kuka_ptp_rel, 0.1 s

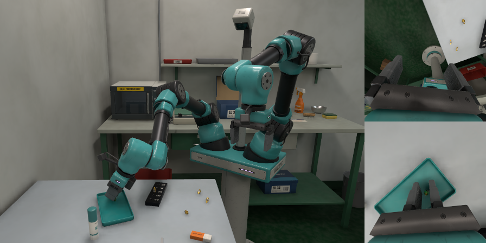R joints -17 67 66 -58 63 111, 828 -102 34, 23 -44 -87, -88 -47 0, 20. L joints -6 26 88 -21 69 14, 630 318 262, 0 0 -100, 0 -100 0, 94. Camera 1369 606 526, -78 -57 -25, -60 80 1

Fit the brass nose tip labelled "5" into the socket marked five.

R: PTP_REL {A1 -0.08, A2 -0.18, A3 -0.06, A4 0.14, A5 0.18, A6 -0.19}
R: GRIP(24.9)
